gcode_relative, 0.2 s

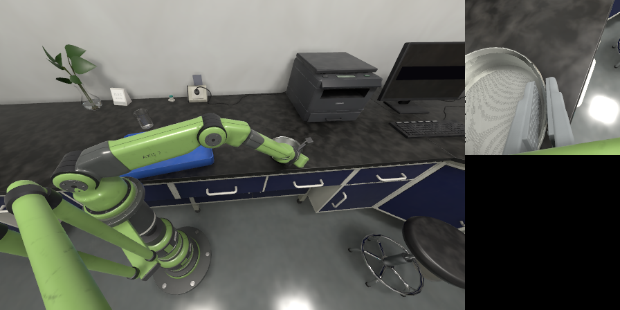R 630 -360 851, 75 -14 -64, -18 -98 0, 11. Camera 61 -429 1386, 52 43 -73, 64 -77 0

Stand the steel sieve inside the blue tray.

G91 G1 X0.2 Y-0.2 Z0.2 A0.0 B0.0 C0.0 S0.4
